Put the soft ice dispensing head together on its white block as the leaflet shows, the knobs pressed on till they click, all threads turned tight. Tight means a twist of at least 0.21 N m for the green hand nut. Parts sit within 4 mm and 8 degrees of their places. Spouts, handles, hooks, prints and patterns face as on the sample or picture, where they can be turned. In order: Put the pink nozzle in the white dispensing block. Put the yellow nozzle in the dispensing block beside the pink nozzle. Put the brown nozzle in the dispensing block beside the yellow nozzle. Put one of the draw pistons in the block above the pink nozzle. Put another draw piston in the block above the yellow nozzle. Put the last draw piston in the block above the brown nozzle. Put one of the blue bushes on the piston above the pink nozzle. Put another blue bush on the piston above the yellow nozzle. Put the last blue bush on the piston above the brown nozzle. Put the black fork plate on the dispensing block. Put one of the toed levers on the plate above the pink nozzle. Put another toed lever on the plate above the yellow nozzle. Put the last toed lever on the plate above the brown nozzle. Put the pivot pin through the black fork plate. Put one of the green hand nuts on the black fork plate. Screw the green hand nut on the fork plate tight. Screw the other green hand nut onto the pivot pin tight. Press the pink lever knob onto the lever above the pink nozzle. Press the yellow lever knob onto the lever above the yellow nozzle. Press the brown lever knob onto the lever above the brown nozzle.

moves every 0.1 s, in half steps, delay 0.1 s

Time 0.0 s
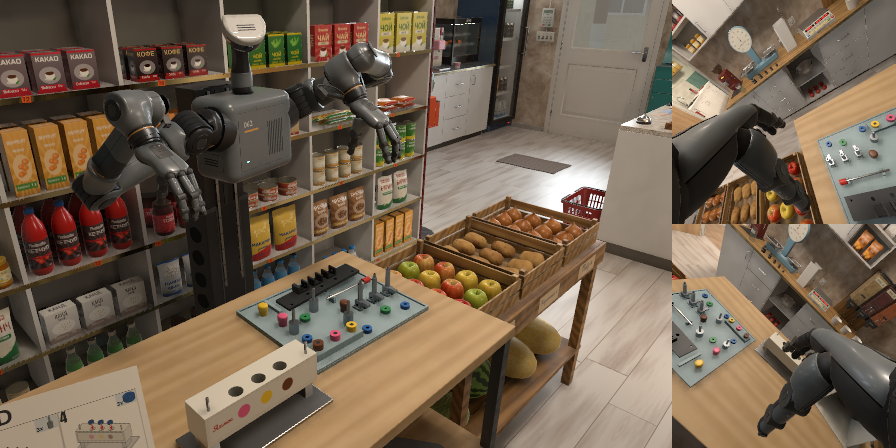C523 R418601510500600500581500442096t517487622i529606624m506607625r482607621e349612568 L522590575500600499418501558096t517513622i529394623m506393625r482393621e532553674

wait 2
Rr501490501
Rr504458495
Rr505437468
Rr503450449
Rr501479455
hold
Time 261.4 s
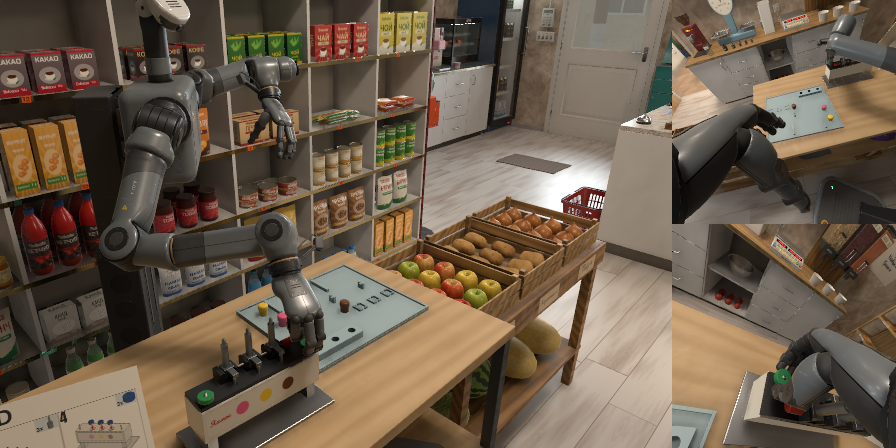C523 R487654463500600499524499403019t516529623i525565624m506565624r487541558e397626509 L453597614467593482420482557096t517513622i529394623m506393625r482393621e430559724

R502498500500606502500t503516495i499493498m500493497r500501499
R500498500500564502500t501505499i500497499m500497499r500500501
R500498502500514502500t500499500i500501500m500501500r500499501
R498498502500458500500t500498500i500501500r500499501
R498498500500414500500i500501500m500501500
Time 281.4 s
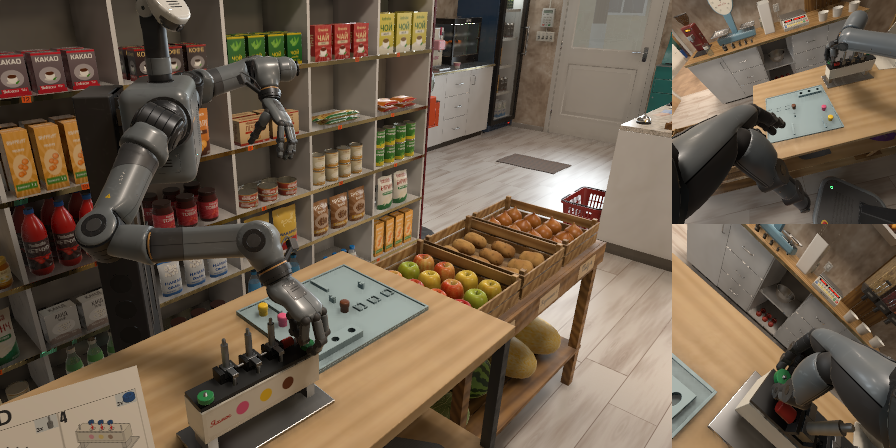C523 R486654463499600499577500436019t517529623i525565624m506565624r487540561e381615501 L453597614467593482420482557096t517513622i529394623m506393625r482393621e430559724

R502498498500588500500
R502500498500608500500e581542523
R502498500498614500500r500501499
R500498500498614502500
R500498500500606502500t502517495i500494498m500492497
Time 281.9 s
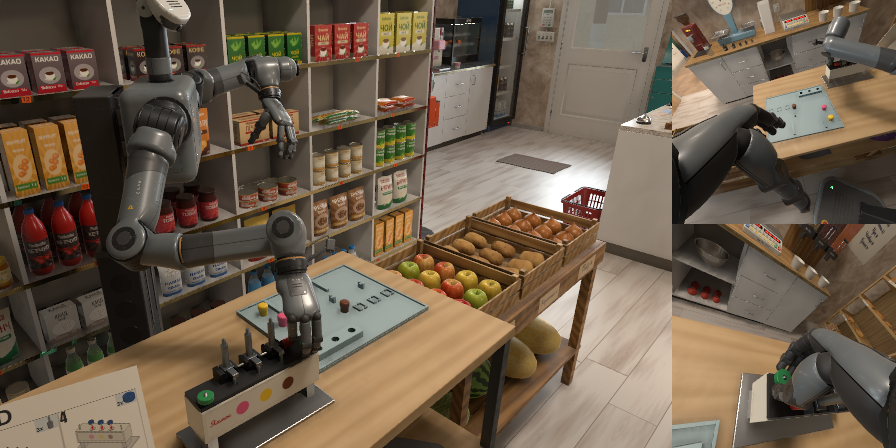C523 R487654463500600499503499400019t516530623i525565624m506565624r487541558e402625508 L453597614467593482420482557096t517513622i529394623m506393625r482393621e430559724

R500498500500564502500t501506498i500498499m500497499
R498498502500516502500t500499500i500501500m500501500r500499501
R496498499500458500500t500498500i500501500e453490481
R498498500500414500500t500498500i500501500m500501500
R498498502500392500500t500498500i500502500m500502500
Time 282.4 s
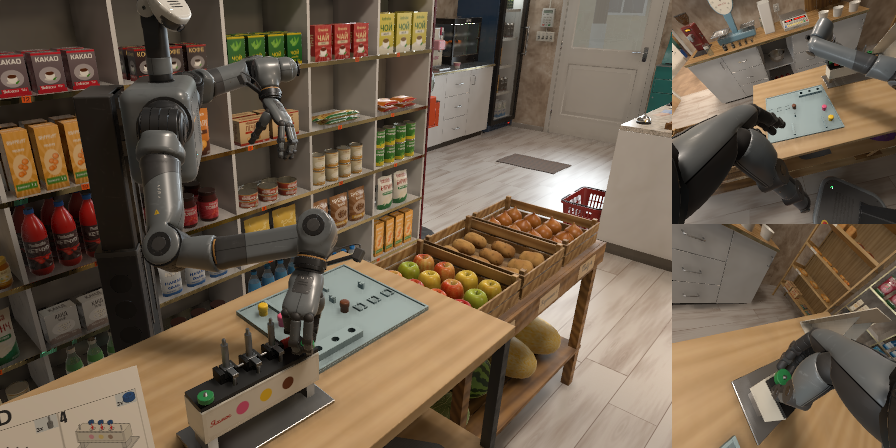C523 R487654462499600499486499401023t516527623i525567624m506567624r487540559e401624508 L453597614467593482420482557096t517513622i529394623m506393625r482393621e430559724

R498500502500388500500t501501500i500499500m500501500r500500508e394464468
R500500502500386498500t501501500i500497500
R500498500502394498500
R500498500500434498500t500505499i500501500m500499500
R500498500500484498500t501514496i500497499m500495498r500500498
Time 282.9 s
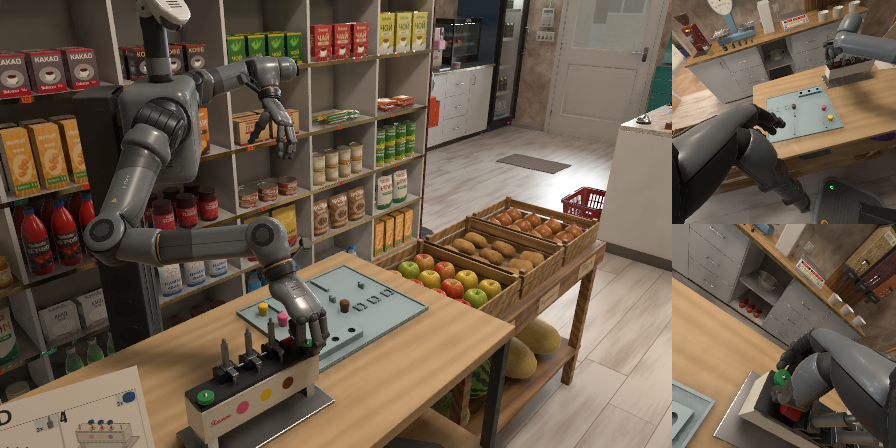C523 R486654462499600499574500432024t517526624i525566624m506568624r487540566e381615501 L453597614467593482420482557096t517513622i529394623m506393625r482393621e430559724

R500500500500542498500t502520494i499493498m500491497r500500497
R502500500500588500500t501516495i500494498m500494498r500500497e553538520
R502500498500608500500t502517495i499493498m500494498r500500497
R502500498498612500500t502519494i499491498m500492498r500500497
R502498498498614500500t503520493m500492497r500500497
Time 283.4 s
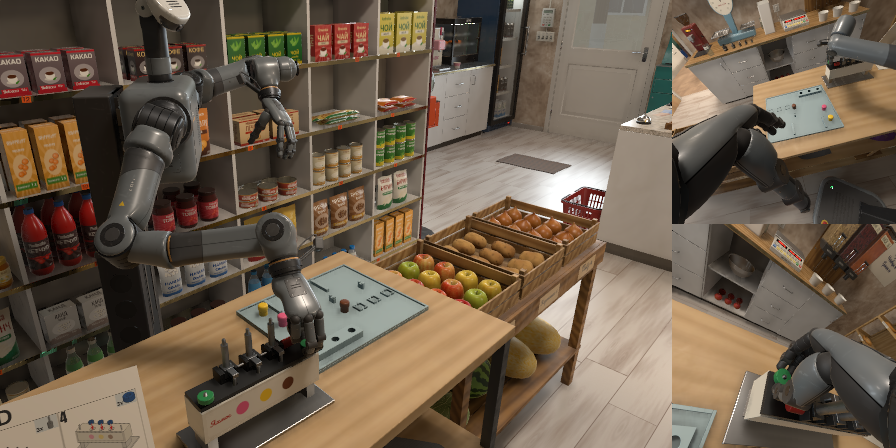C523 R486654463500600499524499403019t517530623i525566624m506566623r487540562e396623506 L453597614467593482420482557096t517513622i529394623m506393625r482393621e430559724

R502498498500606500500t502515495i499493498m500494498e612518531
R500500500500566502500t501505499i500498499m500498499r500500501
R500498500500516502500t500499500i500501500m500501500r500500502
R498498500500458500500t500499500i500501500m500501500
R498500500500414500500t500499500i500501500m500501500
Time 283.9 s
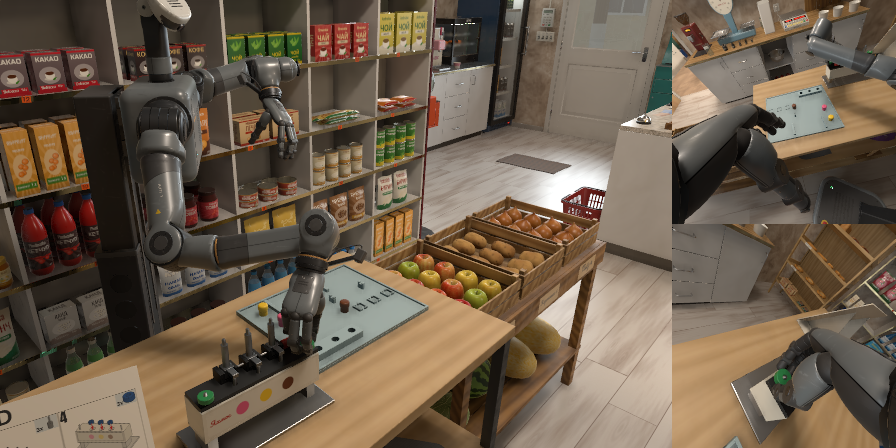C523 R487654463499600499471499404022t516529623i525567624m506567624r487540562e406625509 L453597614467593482420482557096t517513622i529394623m506393625r482393621e430559724

R498500500500394500500e392472466
R498498500500390500500t500499501i500499501m500501501r500500505
R498498500500388500500i500497501
R500498500500396498500i500501500e426448472
R500498500500436498500t501510498i500498499m500496499r500500499
